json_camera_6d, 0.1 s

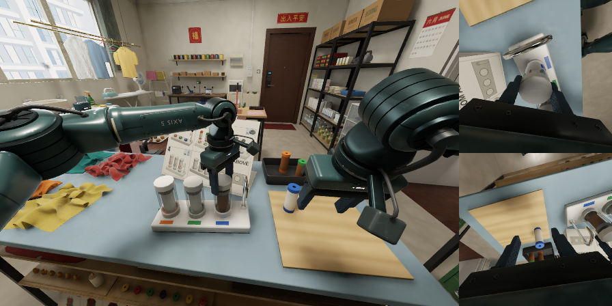R 180 101 300, 4 68 74, -99 -5 10, 63. L -21 91 447, 0 89 46, -58 38 -72, 55. Base. Head -5 28. Camera 432, 0 -89 -46
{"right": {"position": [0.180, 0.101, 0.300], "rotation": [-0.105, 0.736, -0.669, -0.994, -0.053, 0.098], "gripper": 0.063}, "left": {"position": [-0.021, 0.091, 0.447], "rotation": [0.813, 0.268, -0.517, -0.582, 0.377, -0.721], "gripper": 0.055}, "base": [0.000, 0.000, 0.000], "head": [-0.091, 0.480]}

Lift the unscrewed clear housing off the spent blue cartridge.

{"right": {"position": [0.180, 0.101, 0.300], "rotation": [-0.105, 0.735, -0.670, -0.994, -0.053, 0.097], "gripper": 0.063}, "left": {"position": [-0.019, 0.091, 0.447], "rotation": [0.986, 0.073, -0.150, -0.167, 0.450, -0.878], "gripper": 0.045}, "base": [0.000, 0.000, 0.000], "head": [-0.090, 0.480]}
